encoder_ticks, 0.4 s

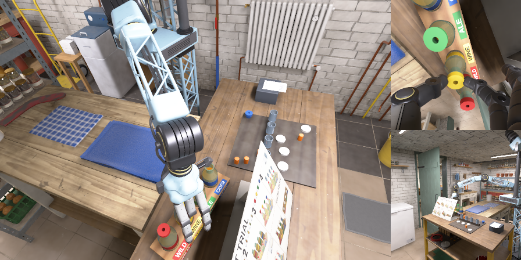R joints -51 68 18 44 -26 67 -6, 601 766 158, 14 -3 -99, 29 96 1, 27, tips 0 -27 175, 30 94 176, 0 23 177, -30 94 176. Torso joints 648. Base. Camera 742 1009 776, -47 -48 -74, -65 76 -8
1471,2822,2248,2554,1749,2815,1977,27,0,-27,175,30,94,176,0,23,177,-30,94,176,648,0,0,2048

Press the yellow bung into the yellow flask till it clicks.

1470,2838,2245,2546,1748,2806,1977,12,0,-3,165,30,94,176,0,-14,159,-30,94,176,648,0,0,2048
